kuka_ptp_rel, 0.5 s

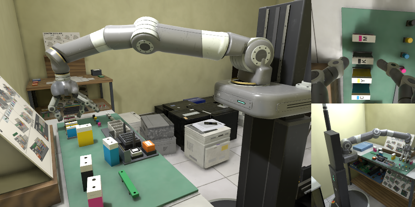R joints 12 75 -47 41 15 85 108, 735 -380 81, -1 -14 -99, -99 -14 3, 59, tips 0 -42 176, 30 125 157, 0 40 178, -30 125 156. Torso joints 777. Camera 650 628 394, -31 -91 -28, -94 33 -3

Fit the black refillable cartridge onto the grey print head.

PTP_REL {A1 0.15, A2 1.59, A3 0.60, A4 0.04, A5 1.04, A6 -2.15, A7 0.92}
